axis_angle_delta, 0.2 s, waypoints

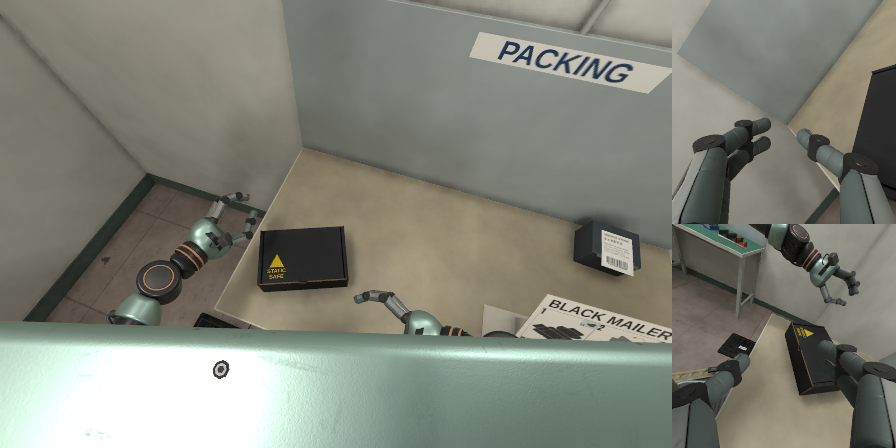R 203 -45 1020, 26 85 -46, 92 -6 39, 75, tips 0 -46 145, 12 45 146, -12 46 147. L 455 222 1020, 85 -47 -23, -45 -44 -78, 28, tips 0 23 145, 12 -22 146, -12 -22 146. Base. Head 2 62. Camera 114 3 1593, 47 1 -88, 3 -100 0

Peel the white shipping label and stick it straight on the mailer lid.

right position: 0.0 0.0 0.0; thumb: 0.0 0.0 0.0; index: 0.0 0.1 0.0; middle: 0.0 0.0 0.0
left position: 0.0 0.0 0.0; thumb: 0.0 0.0 0.0; index: 0.0 0.0 0.0; middle: 0.0 0.0 0.0
base: 0.7 -1.1 -5.3
